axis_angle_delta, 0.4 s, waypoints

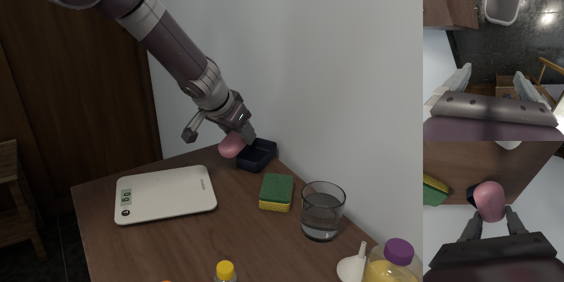R 305 -657 92, 38 -45 -81, 81 58 7, 51. L 413 -33 290, 0 0 -100, 0 100 0, 94. Camera -402 -450 509, 84 -17 -51, -23 -97 -6

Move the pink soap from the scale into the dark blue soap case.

right position: 1.2 -4.4 0.8; rotation: -0.77 -0.32 0.55 13.5; gripper: 4.5
left position: 0.0 0.0 0.0
